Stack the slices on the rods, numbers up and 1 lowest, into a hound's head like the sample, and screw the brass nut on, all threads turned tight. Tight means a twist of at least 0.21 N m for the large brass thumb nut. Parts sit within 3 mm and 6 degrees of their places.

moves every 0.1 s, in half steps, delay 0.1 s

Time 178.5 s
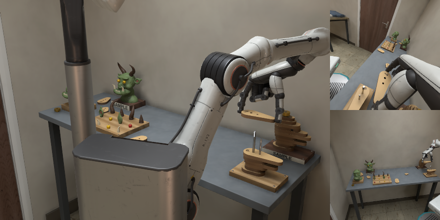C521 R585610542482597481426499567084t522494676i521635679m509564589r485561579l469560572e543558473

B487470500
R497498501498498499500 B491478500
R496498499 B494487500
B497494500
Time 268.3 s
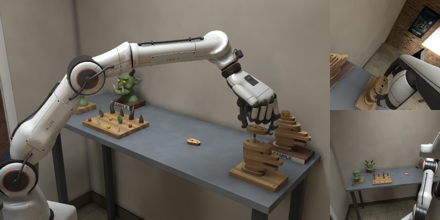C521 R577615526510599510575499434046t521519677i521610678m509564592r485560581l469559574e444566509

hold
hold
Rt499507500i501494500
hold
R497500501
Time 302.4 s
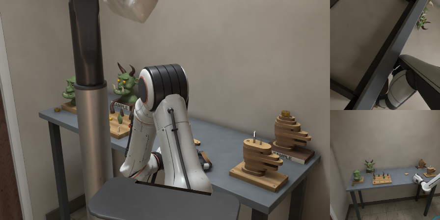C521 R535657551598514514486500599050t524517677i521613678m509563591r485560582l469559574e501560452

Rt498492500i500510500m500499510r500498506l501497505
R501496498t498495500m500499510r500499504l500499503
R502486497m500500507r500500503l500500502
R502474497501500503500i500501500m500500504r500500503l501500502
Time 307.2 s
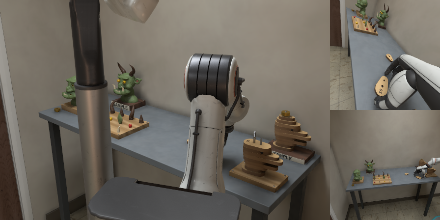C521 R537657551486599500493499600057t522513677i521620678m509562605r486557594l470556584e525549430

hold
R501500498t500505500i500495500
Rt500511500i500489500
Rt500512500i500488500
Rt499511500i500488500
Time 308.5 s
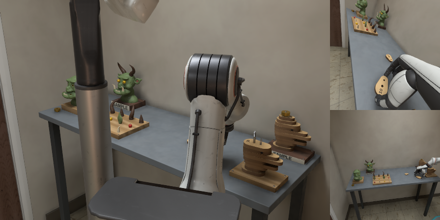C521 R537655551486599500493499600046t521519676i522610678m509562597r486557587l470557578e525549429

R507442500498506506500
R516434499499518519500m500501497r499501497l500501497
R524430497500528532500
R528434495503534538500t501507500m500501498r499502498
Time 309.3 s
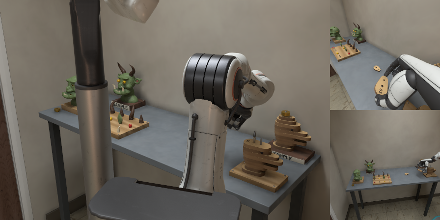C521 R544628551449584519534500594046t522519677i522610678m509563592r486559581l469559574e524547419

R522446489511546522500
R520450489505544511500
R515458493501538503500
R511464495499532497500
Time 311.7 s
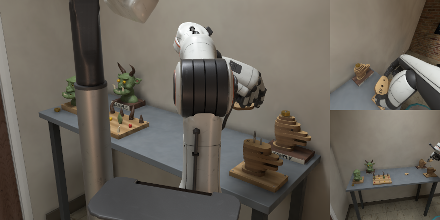C521 R565597528519590539589501455046t522519677i522610678m509563591r486559581l469559574e518547410

R501536457460536523500
R505540457468532522500
R507542461475526519500
R508536474485514511500
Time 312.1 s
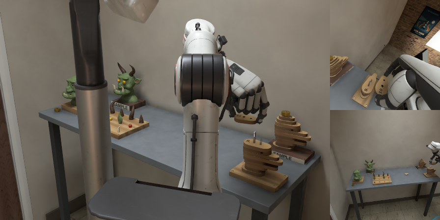C521 R565604519512598516577501436046t522519677i522610678m509563591r486559581l469559574e519548422

R509528487
R506516495496500502500
hold
R499500497
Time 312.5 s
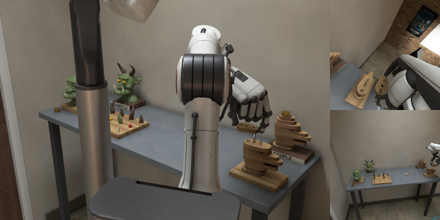C521 R567609516509599510575500433046t522519677i522610678m509563591r486559581l469559574e520548425

hold
hold
Rt502507500i500494500r500501500
hold
hold
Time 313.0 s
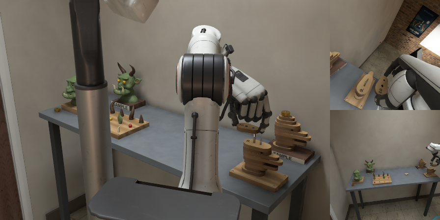C521 R567609516509599510575500433046t523519677i521610678m509563591r486560582l469559574e520548425

hold
R513502514
R528504529
R539508539
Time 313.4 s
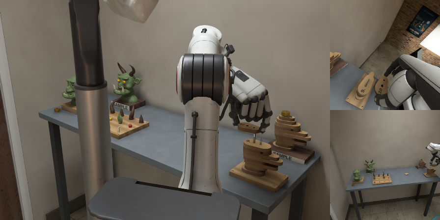C521 R569610519509599510575500433046t523519677i521610678m509563591r486560582l469559574e521549429

R539512539502498501500
R530516530t499507499i500493499
R519514518
R509510508
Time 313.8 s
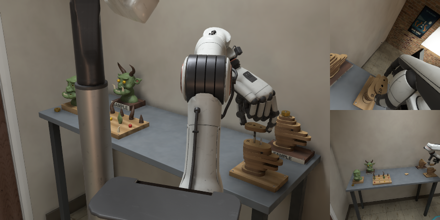C521 R576613526508599510575500434046t523519677i521610678m509563591r486560582l469559574e523551436

R504508501
R501506498
R499504497
R499504497
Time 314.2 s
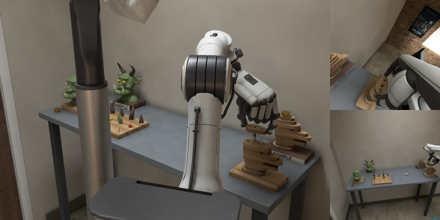C521 R576615527509599510575500434046t522519677i521610678m509563591r486560582l469559574e524551437

R501504498
hold
hold
R499498497
hold
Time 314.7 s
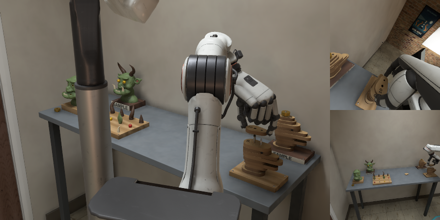C521 R576616527509599510575500434046t522519677i521610678m509563591r486560582l469559574e523551437

hold
R499500497
R499502497
hold
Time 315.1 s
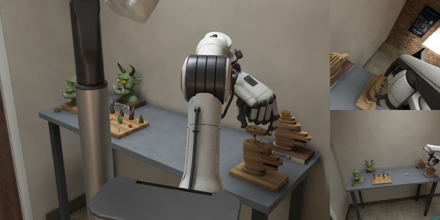C521 R576616527509599511575500434046t522519677i521610678m509563591r486560582l469559574e523551436

hold
Rt499506500i502493500
hold
R501500498
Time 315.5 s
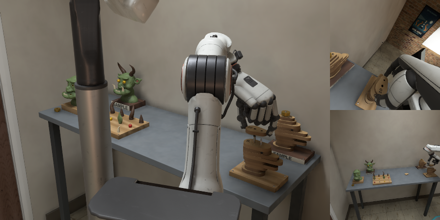C521 R576616527509599511575500434046t522519677i521610678m509563591r486560582l469559574e523551436

R501506498
R501514498
R499522497
R499524497
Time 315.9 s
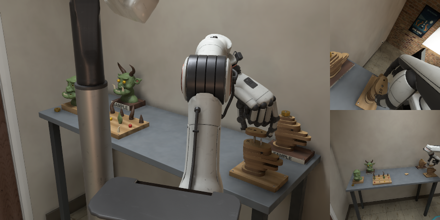C521 R576618527509599510575500434046t521519677i522610678m509563591r486560582l469559574e524551437

R501524498
R499524497
R499518497
R501512498
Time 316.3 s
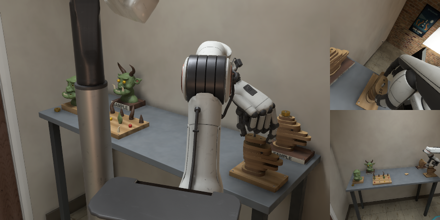C521 R576624527509599510575500434046t521519677i522610678m509563591r486560582l469559574e524551437

hold
Rt502507500i500493499
R499498497
hold
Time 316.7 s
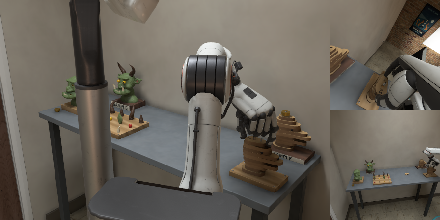C521 R577626527509599510575500434046t522519677i522610678m509563591r486560582l469559574e524551437

Rt500505499i500495499
Rt500502500i500498500
R501496498t499500500i500501500
Rt500499500
R498496496t500498500i501502500
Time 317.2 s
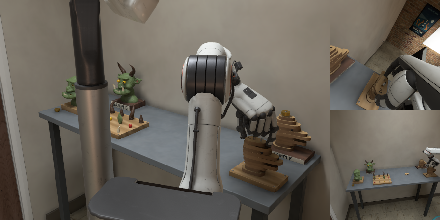C521 R577625527509599511575500434048t522518677i521611678m509563591r486560582l469559574e524551437

R491492489t500497500i500502500
R483484479t500495500i500507500m500500502r500499502l500499502
R474480467t500495500i500508500m500499507r500500504
R467480460501500498500t500498500i500506500m500499510r500499505l501496505
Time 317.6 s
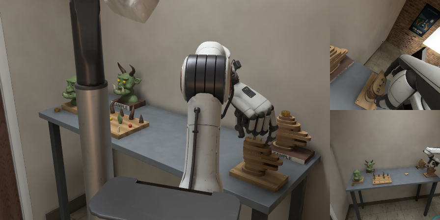C521 R574623524509599511575501434055t522514677i522616678m509563593r486559583l469558575e522550433

R460476455514500487500m500500508r500500505l501496505
R456474455527502475500m500500506r500500505l501498504
R457474463536502469500r500500503l501500503
R464478475541500465500m500500502r500500503
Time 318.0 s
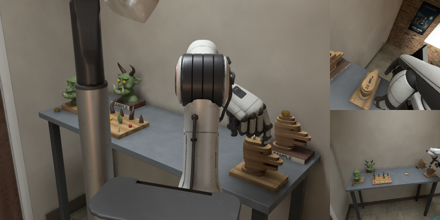C521 R566618516522594525575500434057t522513677i522620678m509562604r486559589l470554581e518547413

R466482486542500464500m500500501l500500502
R467484494539500464500m500500501r500499502l500501502
R472486502531500473500
R479490505521500483500r500499502l500501502
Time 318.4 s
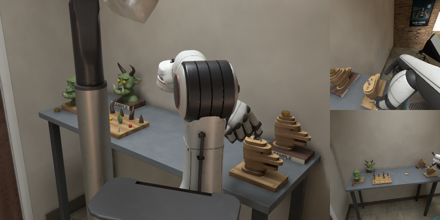C521 R559613515545573551575500434057t522513677i522620678m509562605r486558592l470555583e519547402

R491494503510502492500
Rr500499501
R502498501500500500500
hold
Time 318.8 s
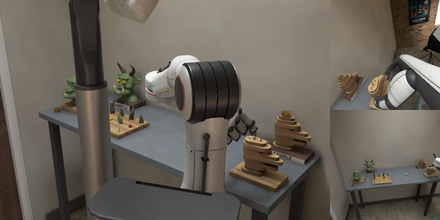C521 R558612516549567556575500434057t522513677i522620678m509562605r486557594l469555585e520547402

hold
B501506500
B503516500
R497500501 B505528500
R497500501500500500500 B506539500
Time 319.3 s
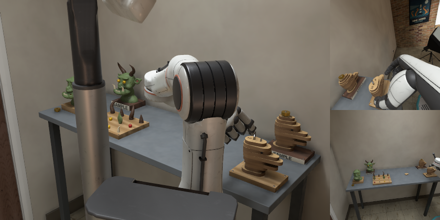C521 R556611517549567556575500434057t522513677i522620678m509562605r486557594l469555585e517547403

B507548499
B509555499
R497500501 B510559500
B510562500
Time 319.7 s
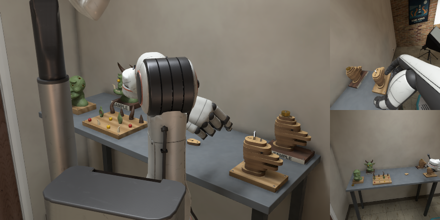C521 R537611527549567556575501434057t522513677i522620678m509562605r486557594l469555585e499547412

B510564499
B510563499
B510560500
B509555500
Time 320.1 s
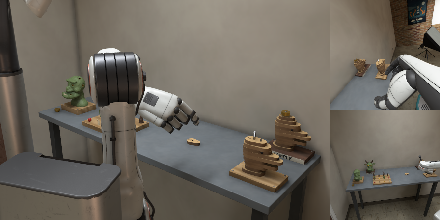C521 R509612541549567556575500434057t522513677i522620678m509562605r486557594l469555585e468547429

B507546500
B506537500
B504527500
B503516499
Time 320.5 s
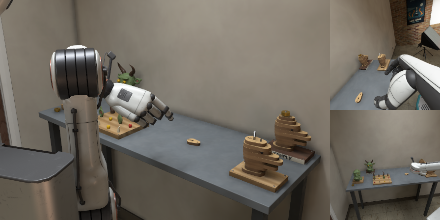C521 R493612550549567556575500434057t522513677i522620678m509562605r486557594l469555585e455547436

hold
hold
hold
hold
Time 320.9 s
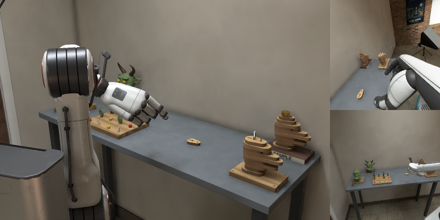C521 R491612552549567556575500433057t522513677i522620678m509562605r486557594l469555585e452547438

hold
hold
R509504508i500499500
R517510521t500504500i500496500
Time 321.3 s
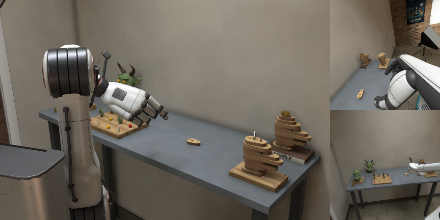C521 R491612552549567556575500434057t522513677i522620678m509562605r486557594l469555585e452547438

R524518531
R531522539t499504500i499496500
R538528551t499504500i499496500
R546536561496498502500i500496500
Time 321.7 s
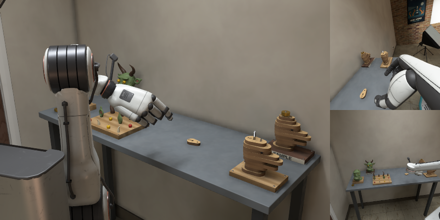C521 R496616560549567555575500433051t521517677i521616678m509562605r486557594l469555585e451546444

R558542574486496513500t500501500i501498500l501500499
R567546586475496522500t500505499i501494499m500500497r500501497l501500497
R567544586469496527500t500500499i500499500m500500501r499500500l501500500
R565544582465494529500t500501500i500501500m500500501r500500501l500500501
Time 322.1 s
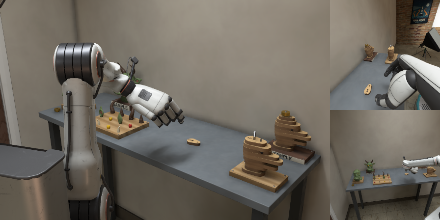C521 R510628578538582543576500435043t521521676i522610678m509562604r486557592l470555583e452550470

R561546574466494528500t500499500
R555548568470494526500
R545544558478496521500
R537540545485496514500
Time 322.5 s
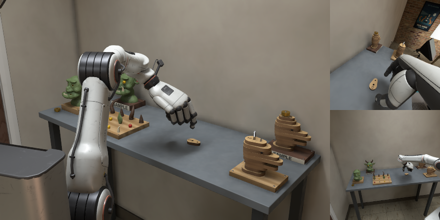C521 R520638591520595525578500437045t521521676i522612678m509562605r486557594l470555585e458559489

R524532529493496507500
R515526517498498503500
R508514510
R505504503
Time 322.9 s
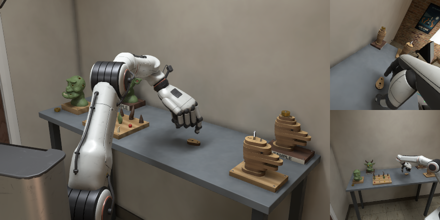C521 R525645597514597519579500438045t521521676i522612678m509562605r486557594l470555585e464569502

R501498498
hold
hold
R507506493498500499500
